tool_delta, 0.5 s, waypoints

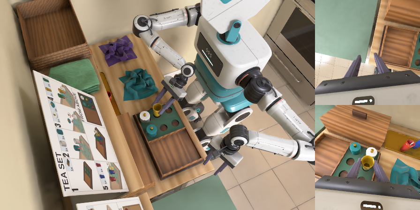R 29 1128 619, -54 74 -39, -59 0 81, 47. L 261 1071 301, -19 97 -18, -69 0 72, 50. Base. Camera 1230, 2 87 49, 100 -3 0

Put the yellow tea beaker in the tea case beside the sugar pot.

R492501510499500501493 L500500500501500500500 B500500500
